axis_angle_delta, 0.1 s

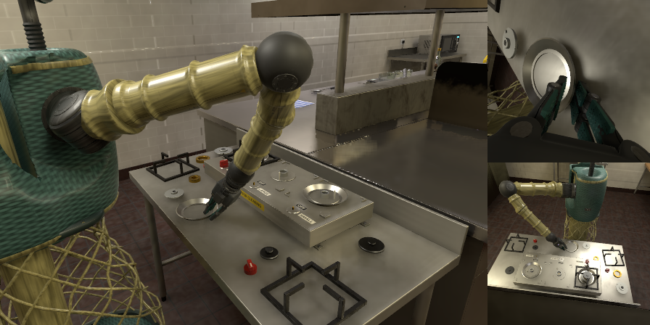R 434 -228 846, -15 55 -82, 22 -79 -57, 20. Base. Camera -172 -1105 1475, 60 70 -38, 75 -66 -3

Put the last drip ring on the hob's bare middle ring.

position: -0.1 0.1 -0.2; rotation: 0.99 0.01 -0.11 0.1; gripper: 0.0
base: 0.0 0.0 0.0
